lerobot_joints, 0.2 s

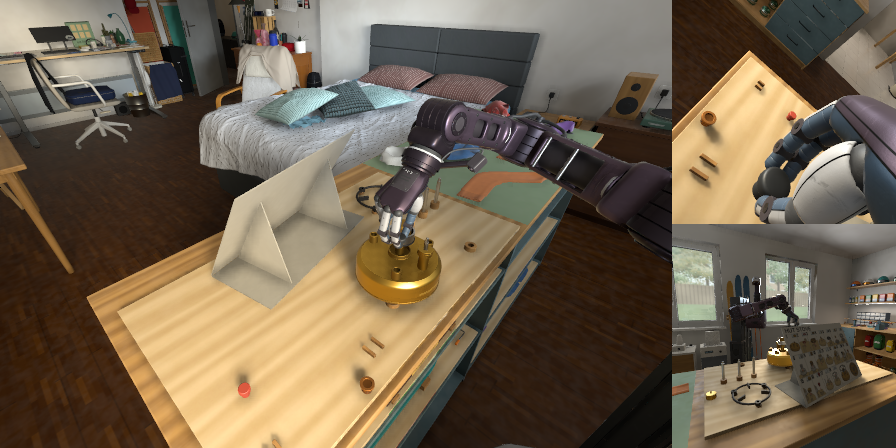R joints 117 98 -98 119 101 -72 -8, 375 -349 227, 0 0 -100, 86 50 0, 17, tips 12 23 104, 20 52 105, 5 53 105, -9 36 47, -18 35 43. Torso joints 680. Base. Camera 580 67 573, -18 -80 -58, -97 23 -1
{"j1.pos": 117.3, "j2.pos": 97.8, "j3.pos": -98.2, "j4.pos": 118.6, "j5.pos": 101.1, "j6.pos": -71.7, "j7.pos": -8.1, "grip.pos": 21, "thumb_x.pos": 12.2, "thumb_y.pos": 23.0, "thumb_z.pos": 104.1, "index_x.pos": 20.0, "index_y.pos": 52.4, "index_z.pos": 105.0, "middle_x.pos": 4.9, "middle_y.pos": 53.0, "middle_z.pos": 104.7, "ring_x.pos": -8.7, "ring_y.pos": 36.0, "ring_z.pos": 47.3, "little_x.pos": -18.4, "little_y.pos": 35.4, "little_z.pos": 43.1, "t1.pos": 680.2, "forward.pos": 0.0, "left.pos": 0.0, "turn_left.pos": 0.0}

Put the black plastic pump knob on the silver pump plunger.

{"j1.pos": 117.2, "j2.pos": 97.5, "j3.pos": -98.3, "j4.pos": 118.5, "j5.pos": 101.0, "j6.pos": -71.6, "j7.pos": -8.0, "grip.pos": 3, "thumb_x.pos": 13.4, "thumb_y.pos": 33.2, "thumb_z.pos": 101.3, "index_x.pos": 18.7, "index_y.pos": 44.8, "index_z.pos": 102.4, "middle_x.pos": 4.8, "middle_y.pos": 49.8, "middle_z.pos": 103.5, "ring_x.pos": -8.9, "ring_y.pos": 35.3, "ring_z.pos": 46.9, "little_x.pos": -18.1, "little_y.pos": 35.4, "little_z.pos": 43.1, "t1.pos": 680.2, "forward.pos": -40.2, "left.pos": -23.2, "turn_left.pos": 1.2}
